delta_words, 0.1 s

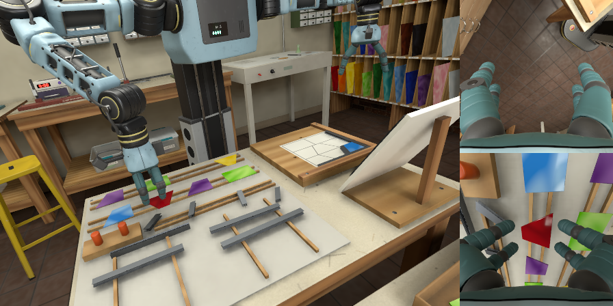R -226 321 492, 0 100 0, -47 0 88, 53, tips 19 -35 117, 19 35 118, -19 34 117, -19 -35 118. L 429 170 886, 0 100 0, -93 0 36, 112, tips 19 66 131, 19 -66 131, -19 -66 131, -19 66 131. Base. Camera 1211, -6 43 90, 99 13 0

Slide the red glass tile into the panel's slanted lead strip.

R down 3 away 1 close 1t500500500i500500500m500501500r500500500 L right 0 B500500500
